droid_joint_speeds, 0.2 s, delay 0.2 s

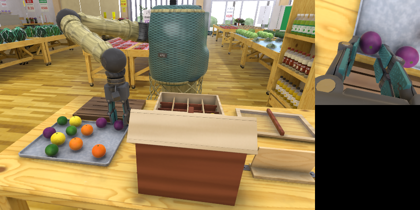R joints 101 18 72 89 101 75 -129, 775 76 46, 0 1 -100, 29 -96 -1, 39. Torso joints 559. Base. Camera 1325 509 423, -82 -40 -42, -44 90 0

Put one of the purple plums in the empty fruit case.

[0.20, -0.06, 0.13, 0.03, 0.18, 0.18, 0.09, 0.67, 0.000, 0.000, 0.000, 0.00]
